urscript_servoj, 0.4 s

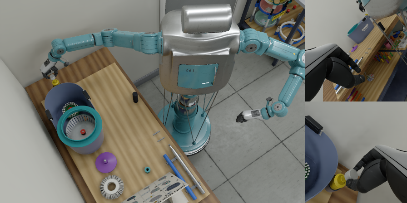R joints -47 41 83 73 56 -63 -3, 20 -814 266, 0 0 -100, 42 -91 0, 12, tips 15 27 124, 15 64 125, 6 45 63. L joints 12 72 -40 110 125 -49 -88, 300 241 208, 1 -34 -94, -7 94 -34, 2, tips 15 -34 124, 16 -59 125, 6 -44 74. Torso joints 465. Base. Camera 979 -224 1775, -46 -1 -89, 2 100 -2
servoj([-0.8178, 0.7202, 1.4555, 1.2694, 0.9764, -1.1081, -0.0494]) # right
rq_move(222) # right
set_thumb([0.015, 0.027, 0.124]) # right
set_index([0.015, 0.064, 0.125]) # right
set_middle([0.006, 0.045, 0.063]) # right
servoj([0.2160, 1.2652, -0.6995, 1.9164, 2.1800, -0.8631, -1.5292]) # left
rq_move(250) # left
set_thumb([0.015, -0.034, 0.124]) # left
set_index([0.016, -0.059, 0.125]) # left
set_middle([0.006, -0.044, 0.074]) # left
set_torso([0.465])
set_base([0.000, 0.000, 0.0000])

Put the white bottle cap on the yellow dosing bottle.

servoj([-0.7923, 0.6925, 1.4335, 1.2788, 0.9622, -1.0626, -0.0561]) # right
rq_move(255) # right
set_thumb([0.014, 0.040, 0.121]) # right
set_index([0.017, 0.050, 0.121]) # right
rq_move(249) # left
set_thumb([0.015, -0.035, 0.124]) # left
set_index([0.015, -0.059, 0.125]) # left
set_base([0.000, 0.000, 0.0001])
